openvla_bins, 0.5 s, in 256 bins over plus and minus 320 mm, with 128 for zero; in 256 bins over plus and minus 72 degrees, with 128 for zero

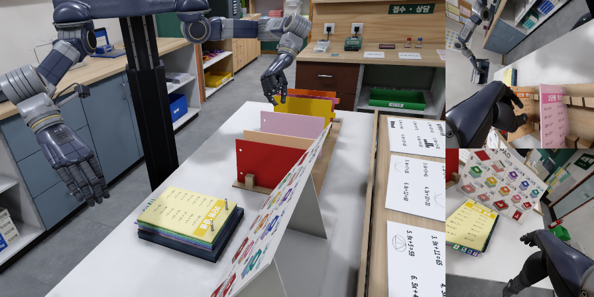R -289 78 669, 6 87 49, 77 27 -58, 96, tips 15 -12 123, 21 106 124, 4 106 125, -13 107 122, -28 104 102. L 177 -152 990, 26 96 10, 94 -27 18, 4, tips 15 -33 124, 16 -60 125, 7 -44 74, -10 -40 66, -22 -40 59. Base. Camera 562, -6 -87 -48

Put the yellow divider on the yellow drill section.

128 128 128 128 128 128 255 128 128 128 128 128 128 128 128 128 128 128 128 128 128 128 166 113 159 157 59 133 10 128 128 128 128 128 128 128 128 128 128 128 128 128 128 128 128 128 128
